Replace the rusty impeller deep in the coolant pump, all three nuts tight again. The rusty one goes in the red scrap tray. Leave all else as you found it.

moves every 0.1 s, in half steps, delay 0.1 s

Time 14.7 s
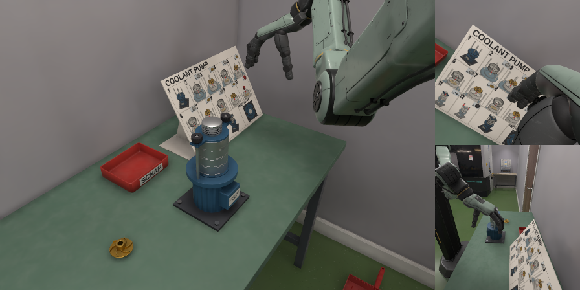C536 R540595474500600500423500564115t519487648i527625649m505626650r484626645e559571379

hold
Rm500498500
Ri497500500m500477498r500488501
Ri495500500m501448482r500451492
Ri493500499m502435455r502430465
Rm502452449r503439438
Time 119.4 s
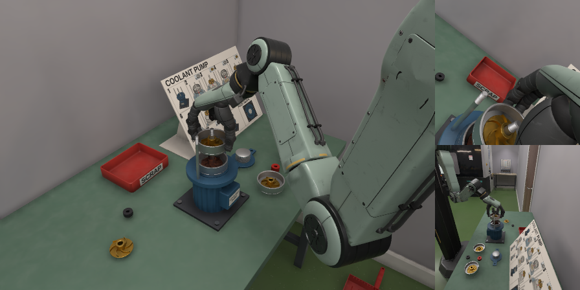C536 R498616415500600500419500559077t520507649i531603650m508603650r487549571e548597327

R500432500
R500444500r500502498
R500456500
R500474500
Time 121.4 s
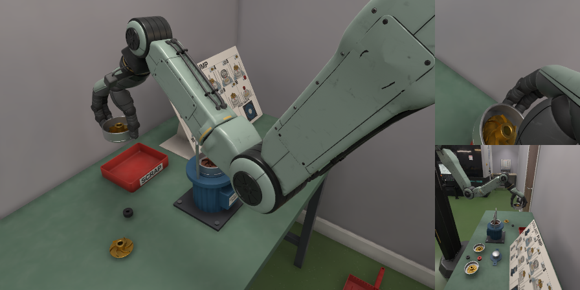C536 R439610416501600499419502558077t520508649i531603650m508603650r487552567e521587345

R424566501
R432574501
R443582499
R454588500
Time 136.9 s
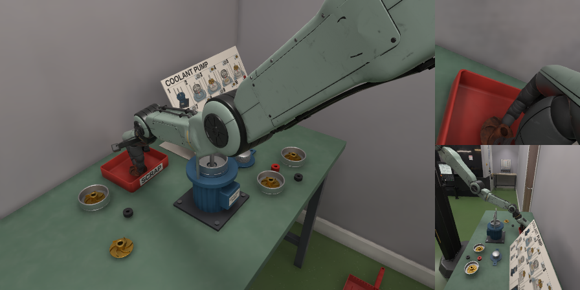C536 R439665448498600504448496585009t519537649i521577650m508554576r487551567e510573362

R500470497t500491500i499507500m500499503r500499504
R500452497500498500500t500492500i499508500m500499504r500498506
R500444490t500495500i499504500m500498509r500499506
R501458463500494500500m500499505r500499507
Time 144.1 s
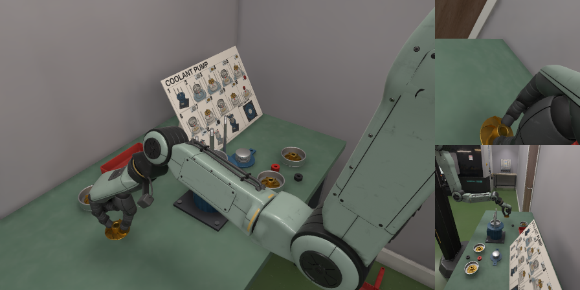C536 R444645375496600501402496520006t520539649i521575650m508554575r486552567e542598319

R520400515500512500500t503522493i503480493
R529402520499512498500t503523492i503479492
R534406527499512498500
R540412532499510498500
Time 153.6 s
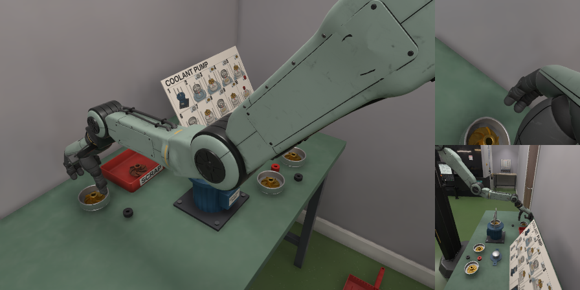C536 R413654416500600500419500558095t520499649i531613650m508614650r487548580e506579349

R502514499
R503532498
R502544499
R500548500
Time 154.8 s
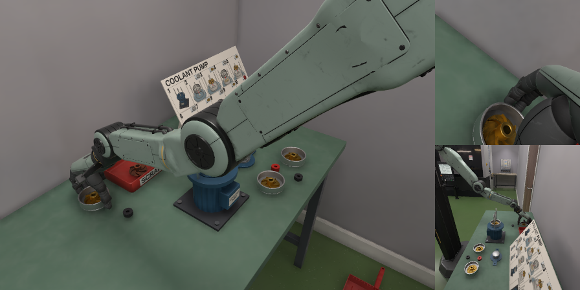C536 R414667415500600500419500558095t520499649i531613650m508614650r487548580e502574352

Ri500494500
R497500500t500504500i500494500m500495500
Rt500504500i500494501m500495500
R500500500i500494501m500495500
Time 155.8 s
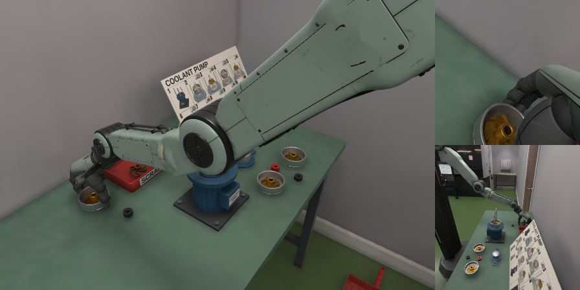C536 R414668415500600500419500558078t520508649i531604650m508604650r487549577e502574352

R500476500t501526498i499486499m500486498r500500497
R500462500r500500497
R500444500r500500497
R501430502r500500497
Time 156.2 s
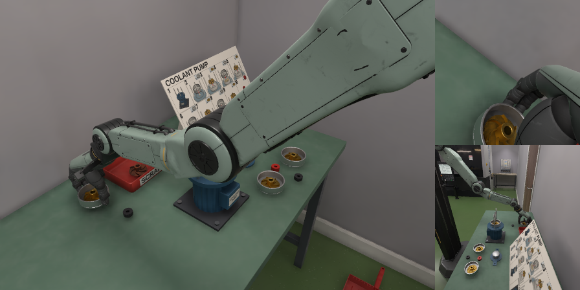C536 R414662415500600500419500558077t520508649i531603650m508604650r487549574e505578349

R508420501r500501497
R513410500r500501497
R520400500
R528398500r499501498
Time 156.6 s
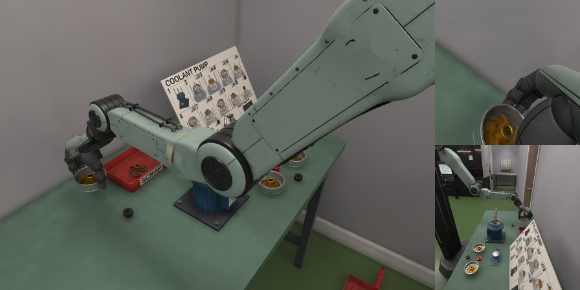C536 R415647415500600500419500559077t520508649i531603650m508603650r487549570e509581346

R538400500
R548406500
R560412501r500502499
R570420501
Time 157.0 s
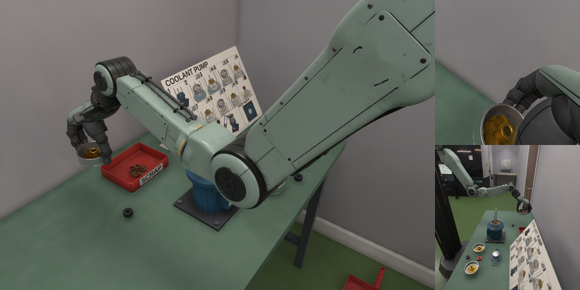C536 R424625415500600501419499559077t520508649i531603650m508603650r486550568e514585344

R580428501
R584436500
R590444501
R595454501
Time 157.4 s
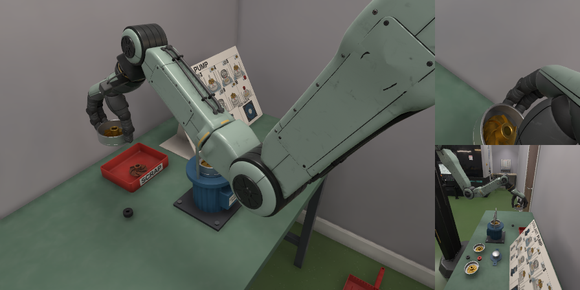C536 R441610415499600501419499558077t520508649i531603650m508603650r486552567e522588343

R600462500
R601470499
R602476501
R602480501
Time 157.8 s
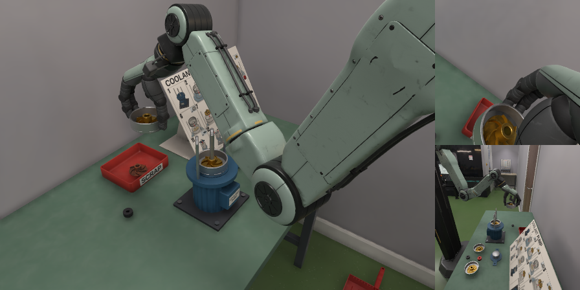C536 R462601415499600501419499558077t520508649i531603650m508603650r486552567e531591341

R602486501
R602492501
R592496501
R577500500
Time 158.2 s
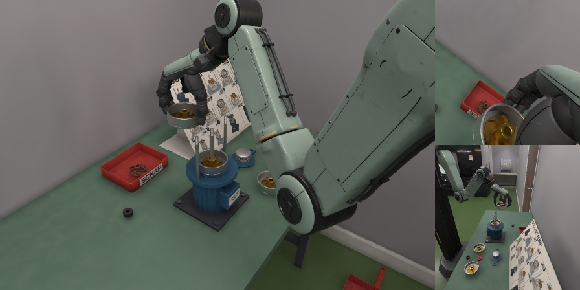C536 R485598415499600501419499558077t520508649i531603650m508603650r486552567e540594338

R554508501
R536516500
R516512500
hold
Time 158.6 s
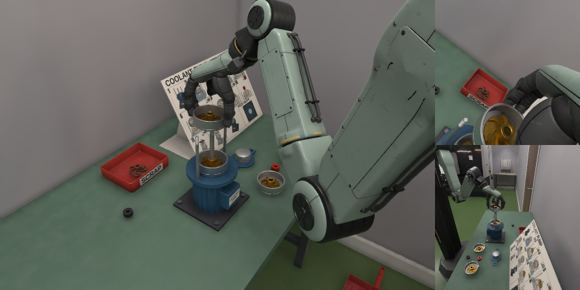C536 R498601415500600500419500558077t520508649i531603650m508603650r486552567e545595335

hold
hold
R501506502
R500516503
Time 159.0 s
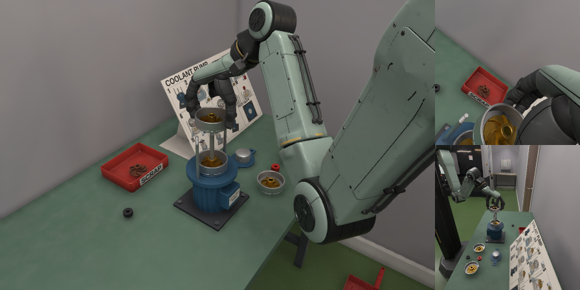C536 R498601415500600500419500558077t520508649i531603650m508603650r486552567e545595335

R498520501
R499524498502500499500
R502534499
R502544499
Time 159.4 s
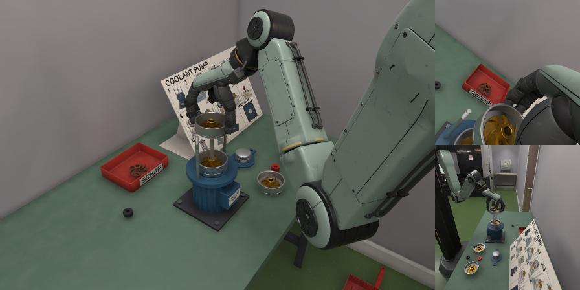C536 R498607415501600500419500558077t520508649i531603650m508603650r486552567e546596331

R500554500
R500562500
R500558500502500499500
R502550499
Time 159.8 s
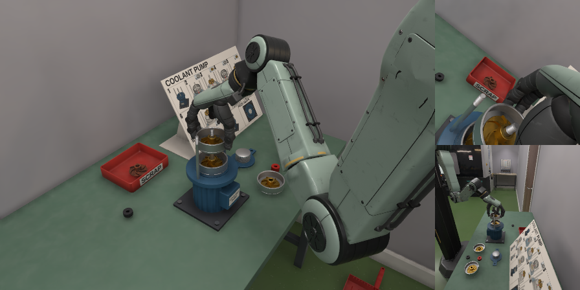C536 R498621416501600500419501558077t520508649i531603650m508603650r486552567e548597326

R500536497
R500522497t502526498i498486500
R500508500
hold
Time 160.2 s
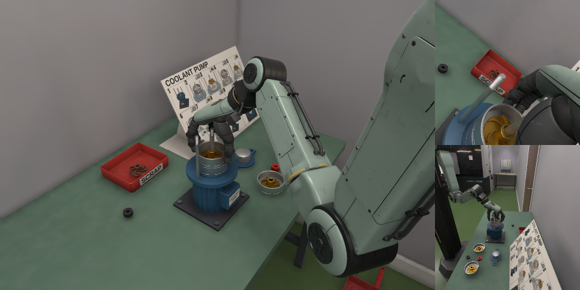C536 R498628415501600501419501558077t520508649i531603650m508603650r486552567e549598323

hold
R500502500t501513500i499493500m500493499
R500500500t500499500i500499500m500499500
Ri500501500m500501500
hold
Rt500501500i500501500m500501500
R500498500t500499500i500501500m500501500
R500484500t500496500i500506500m500506500r500500501
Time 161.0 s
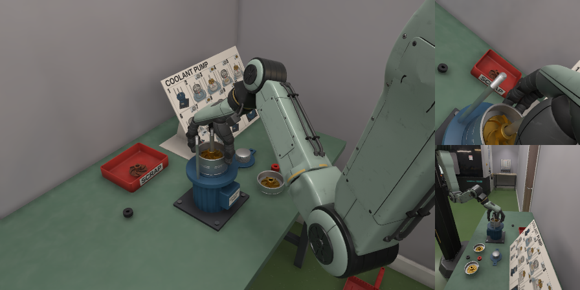C536 R498628415501600501419501558081t520505649i531605650m508605650r486552567e549598323

R500464500t500492500i500510500m500510500r500498505
R500446500t499494500i499507500m500508500r500499506
R501432502t499498500m500503500r500499506
R506422511r500499506
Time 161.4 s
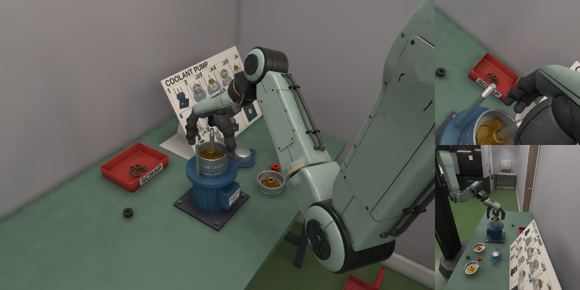C536 R498621415501600501419500558096t520498649i531614650m508614650r486551572e548597325

R515424526r500498505
R534454552r500498504
R552488576r500499503
R569508578
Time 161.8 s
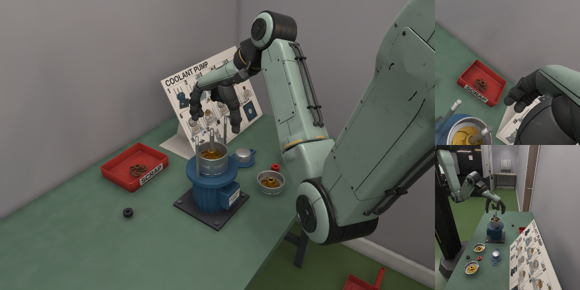C536 R504606424501600501419500558095t519499649i530613650m508614650r486549578e547594340

R579518565
R585532540
R588544517
R584558500
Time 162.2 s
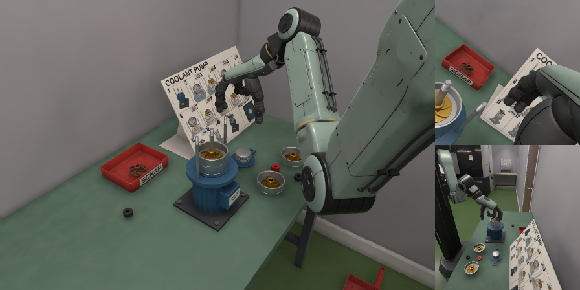C536 R522612436501600500419501558095t519499649i530613650m508614650r486549580e552592345

R575568489500500500500
R563580486
R552588485
R538592487
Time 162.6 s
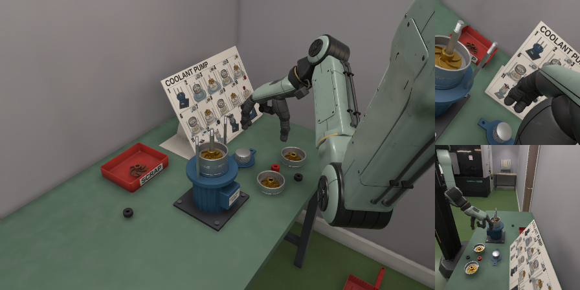C536 R536626434500600500419500558095t519499649i530613650m508614650r486549580e556594339

R527592489500502500500
R517580492
R509568495
R504550499
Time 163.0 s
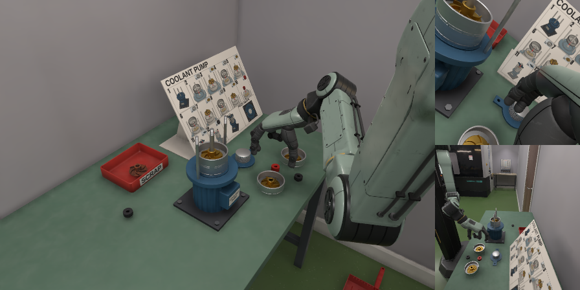C536 R543647432500600500419500559095t519499649i530613650m508614650r486549580e557596333

R500534500
R500516500
hold
R500500500
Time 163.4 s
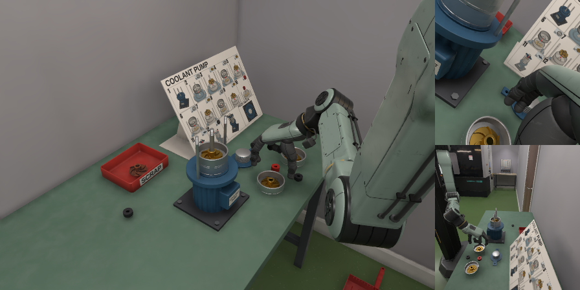C536 R543654432500600500419500559095t519499649i530613650m508614650r486549580e557596333

hold
R500502500
R500514500
R498530501
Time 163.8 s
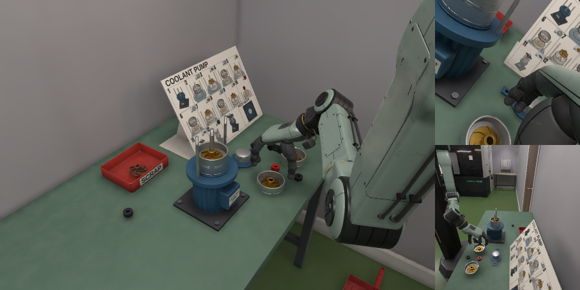C536 R543655432500600500419500559095t519499649i530613650m508614650r486549580e557596333

R498542501
R500548500
R500544500
R500532500
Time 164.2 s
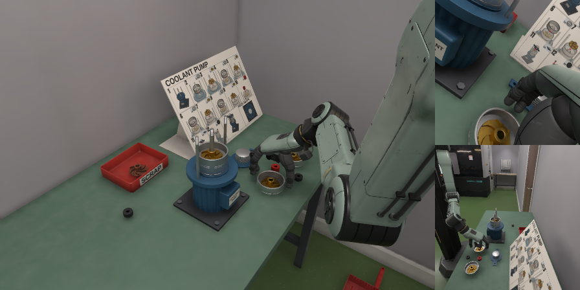C536 R543665432500600500419500559095t519499649i530613650m508614650r486549580e557595334

R500516500
hold
hold
R499500498i500499500m500498500
R499502498t500504500i500496500m500495500
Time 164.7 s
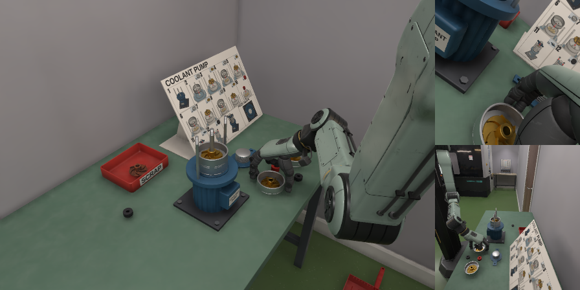C536 R543667432500600500419500559095t519499649i530613650m508613650r486549580e557595335

hold
Ri500496500m500495500
Rt500503500i500496500m500495500
Rt500503500i500496500m500495500
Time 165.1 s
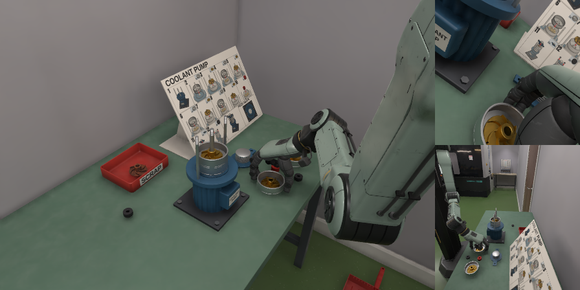C536 R543668432500600500419500559086t519503649i530609650m508608650r486549580e557595334

Rt500503500i500496500m500495500
Rt500503500i500496500m501500500
Rt500503500i500495500
R502498499i500499500m500498500
R502494499t500513500i500494500m500492499r500500497
R500490500t501522499i499489500m499487498r500500496
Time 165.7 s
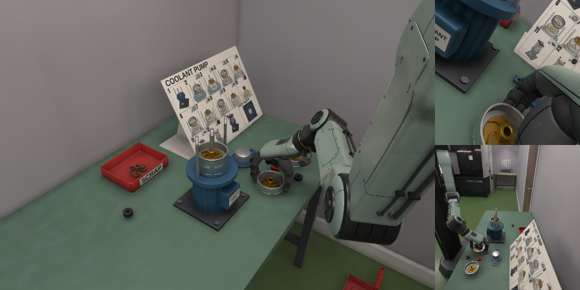C536 R543667432500600500419500559080t519506649i530605650m508605650r486549580e557595334

R500480500t501525499i499487500m500486498
R500468500t501526498i499486500m500485498r500500497
R500454500t501527498r500500497
R499440498r500500497
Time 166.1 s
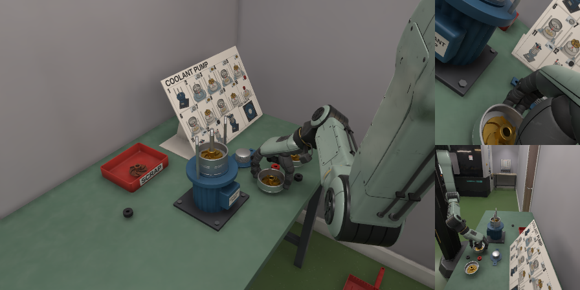C536 R543663432500600500419500559077t520507649i531603650m508603650r486549575e557596333

R498420497r500501497
R495410491r500501497
R492406486
R487404480t502527498r500501497
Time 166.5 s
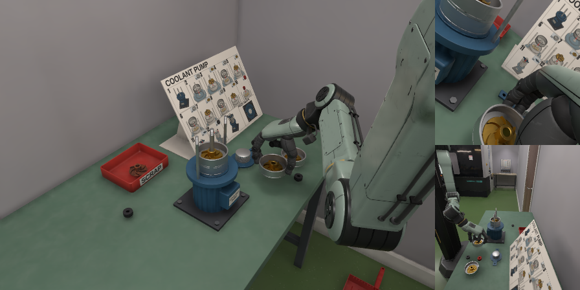C536 R543648431500600501419500559077t519507649i531603650m508603650r486549572e556596332

R483402472
R481406466
R473412460i499488499r500501498
R467418455
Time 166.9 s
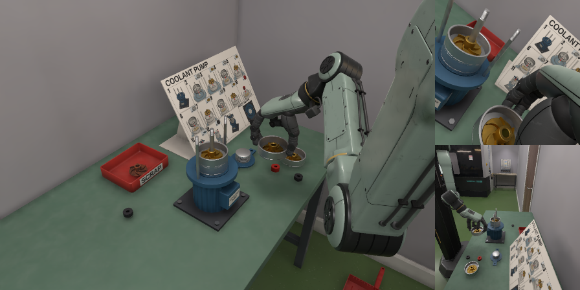C536 R538624424501600501419500559077t520507649i531603650m508603650r486550569e555597329

R456424451
R446430451
R432442459
R421452471
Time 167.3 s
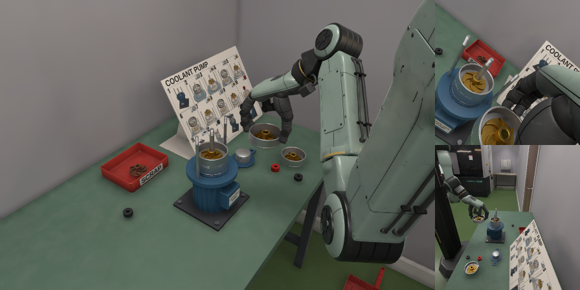C536 R528609413501600501419500559077t520507649i531602650m508603650r486551567e553597326

R413464487
R411474504
R420484515
R432490518
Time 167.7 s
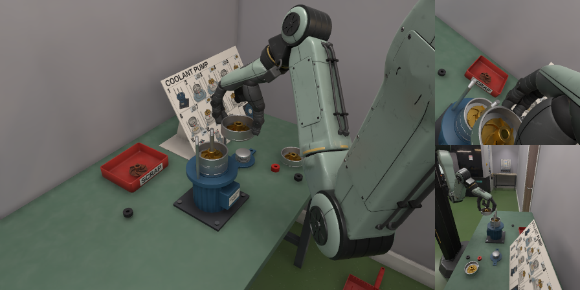C536 R511602411501600500419501559076t520507649i531602650m508603650r486551567e549596330

R448492515
R463494511
R482496506
hold
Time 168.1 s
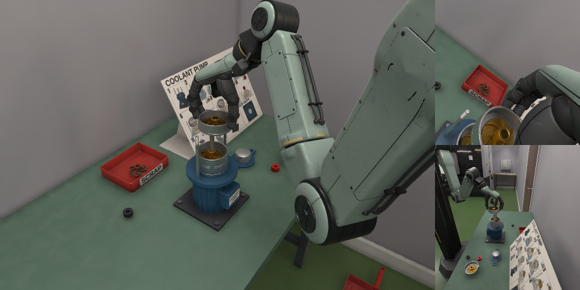C536 R499601415501600500419501559076t520507649i531602650m508603650r486551567e545595335

hold
hold
hold
R497506500
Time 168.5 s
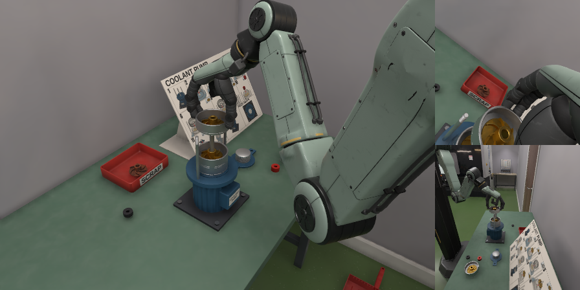C536 R498601415500600500419500559076t520507649i531602650m508603650r486551567e545595335

R496516501
R497520500
R500524500503500500500
R500532500
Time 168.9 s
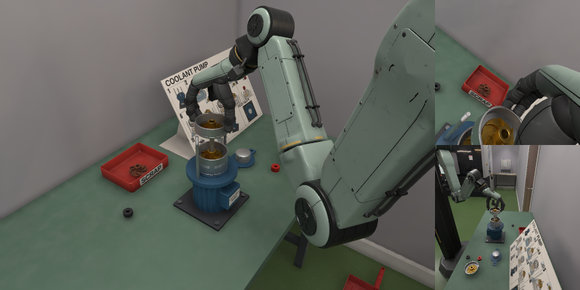C536 R498605415500600500419500559076t520507649i531602650m508603650r486551567e546596332

R500542497
R500546497
R500544500503500500500
R500536500
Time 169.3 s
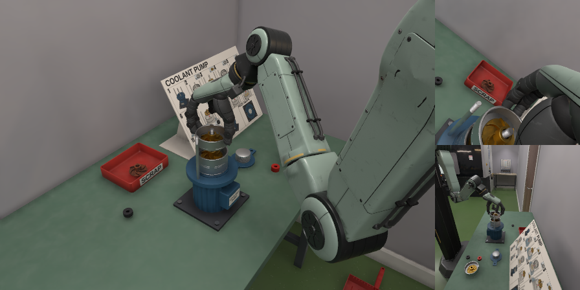C536 R498614415500600501419499559076t520507649i531602650m508603650r486551567e547597328

R502522499
R502508499502500499500
hold
hold
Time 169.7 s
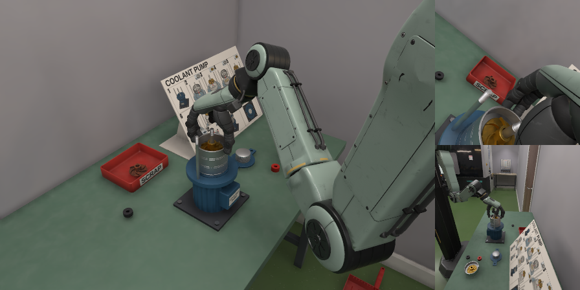C536 R498620415501600503419499559076t520507649i531602650m508603650r486551567e548597325

R500502500t500514500i499494500m500493499
R500500500t500501500i500501500m500499500
Rt500499500m500501500
hold
Rt500499500i500501500m500501500
R500498500m500501500
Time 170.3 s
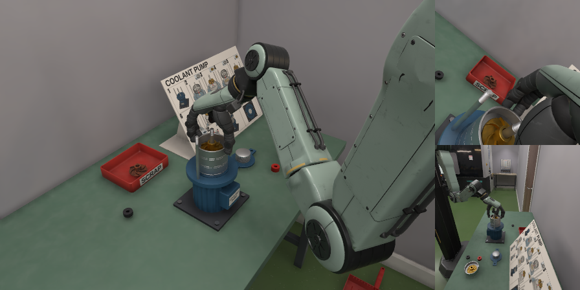C536 R498620415501600503419499559081t520505649i531604650m508605650r486551567e548597325

R500484500t500496500i500506500m500505500r500500501
R500464500t499492500i500509500m500509500r500498506
R502446499t499494500m500507500r500499506
R505434503t499498500r500499506
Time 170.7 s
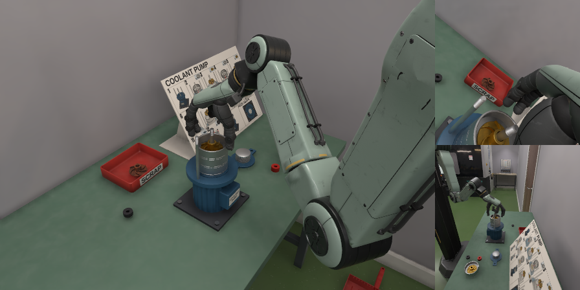C536 R498614415501600503419499559093t520499649i531611650m508612650r486550571e548597326

R530438522i499501500r500499506
R558450541r500499506
R575472553r500499504
R584492561497500500500
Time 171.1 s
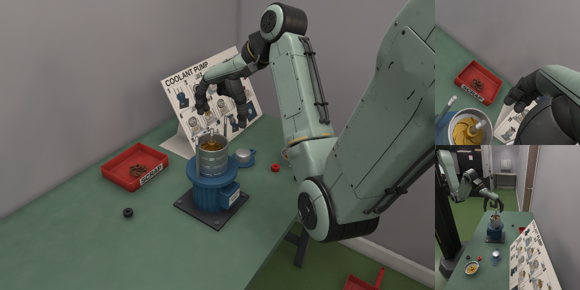C536 R506602421500600503419498559096t519498649i531614650m508613650r486549578e547595336

R585504563r500500501
R584508561
R584512558
R584516558
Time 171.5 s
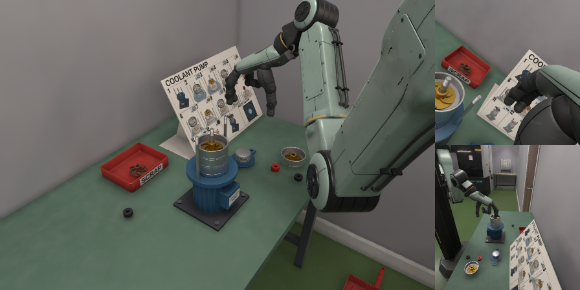C536 R525603435500600502419499558096t519499649i530614650m508613650r486549580e552592346

R583524560500500500500
R581532558
R577540556
R575548553
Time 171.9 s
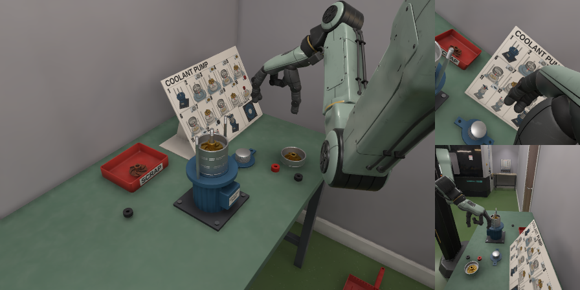C536 R544609448499600501419499558096t519499649i530614650m508613650r486549580e559588355

R570558549
R563568544
R554578539
R543586532
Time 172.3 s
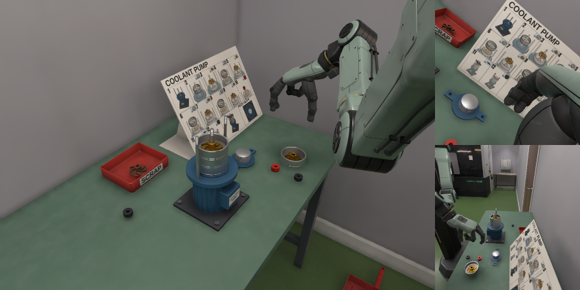C536 R561626460499600501419499558096t519499649i530614650m508613650r486549580e567582364

R531592524500500497500
R524592517
R513582510502502499500
R507568505
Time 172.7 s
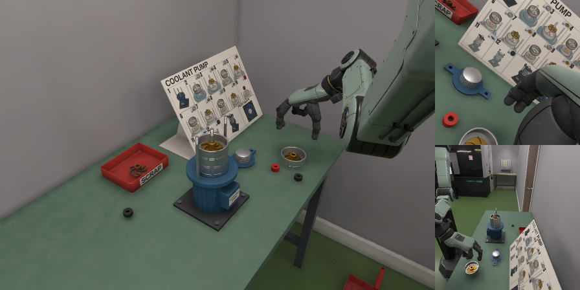C536 R566643463500600500419500558096t519499649i530614650m508613650r486549580e570579367

R501552502502500499500
R498536501
R497518500
R499506498
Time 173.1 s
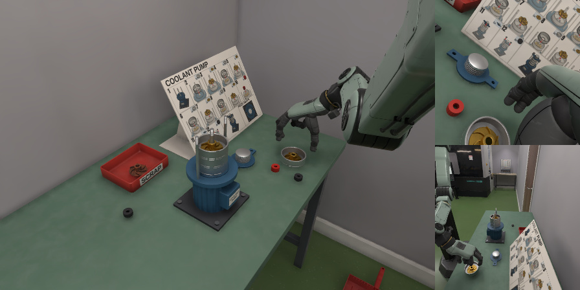C536 R567654464500600500419500558096t519499649i530614650m508613650r486549580e571577370

hold
hold
R498516501
R498532501
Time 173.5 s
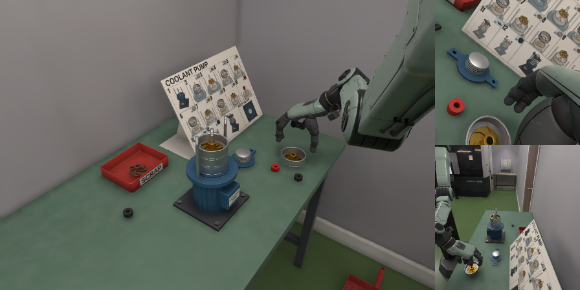C536 R567654464500600500419500558096t519499649i530614650m508613650r486549580e571577370

R500544503
R500548503
R500542500
R500530500
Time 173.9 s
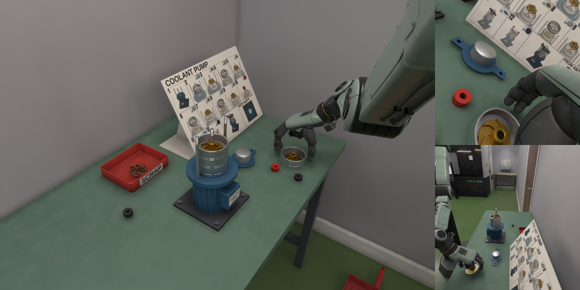C536 R567664464500600500419500558096t519499649i530614650m508613650r486549580e572573374

R499516498
R500504500
hold
hold
Ri500499500m500498500
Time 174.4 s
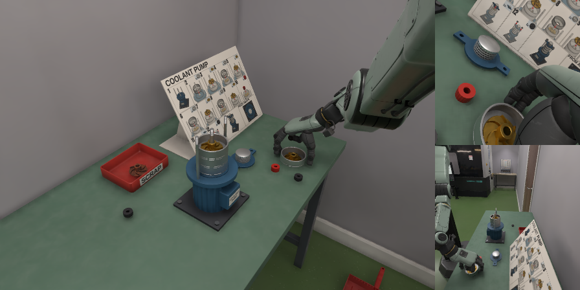C536 R567667464500600500419500558096t519499649i530614650m508613650r486549580e573570377

R500502500t500503500i500495500m500495500
hold
Rt500503500i500495500m500495500
Rt500503500i500495500m500495500
Rt500503500i500495500m500495500
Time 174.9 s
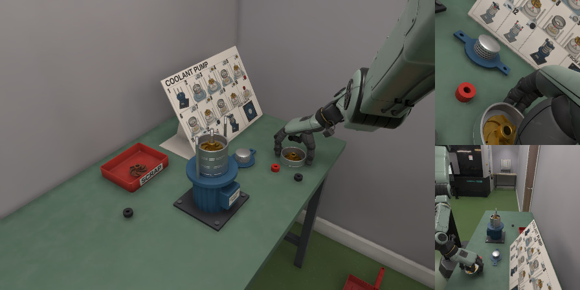C536 R567667464500600500419500558088t519502649i530609650m508608650r486549580e573570378

Ri500495500m500495500
Rt500503500i500501500m500501500
Rm500502500
Ri500498500m500497500
